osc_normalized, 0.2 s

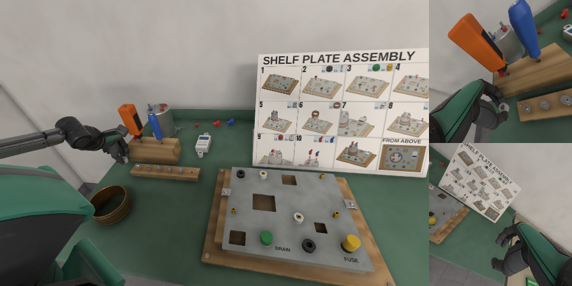R 430 -333 331, 0 0 -100, 94 34 0, 31, tips 15 24 124, 24 70 126, 6 70 125, -10 40 66, -22 39 59. L 313 608 62, 0 1 -100, -74 -67 -1, 13, tips 15 -32 124, 24 -62 125, 6 -60 125, -10 -42 57, -22 -42 51. Base. Head 34 33. Camera 135 50 491, 61 47 -64, 56 -83 -8

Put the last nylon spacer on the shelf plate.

[0.000, 0.000, 0.000, 0.000, 0.000, 0.000, 0.35, 0.000, 0.000, 0.000, 0.000, 0.000, 0.000, 0.000, 0.000, 0.000, 0.000, 0.000, 0.000, 0.000, 0.000, 0.000, 0.012, -0.159, 0.080, 0.003, 0.005, -0.221, 0.99, 0.000, 0.000, 0.000, -0.002, 0.006, 0.000, 0.000, 0.000, 0.000, 0.000, 0.000, 0.000, 0.000, 0.000, 0.000, 0.000, 0.000, 0.000, 0.000, 0.000]
